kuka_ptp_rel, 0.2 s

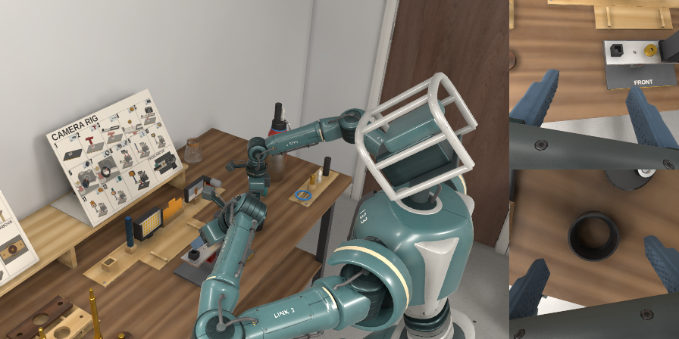R joints 98 30 -120 69 -73 70 -1, 570 -223 90, -1 0 -100, 58 -82 -1, 98. L joints 93 64 -76 134 70 -79 -123, 445 194 288, 62 -17 -77, -25 -97 1, 70. Torso joints 335. Base. Camera -154 1004 1120, 43 -73 -53, -84 -54 5

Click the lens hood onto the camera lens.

R: PTP_REL {A1 -1.08, A2 -0.06, A3 -0.21, A4 -0.03, A5 -0.53, A6 -1.07, A7 0.19}
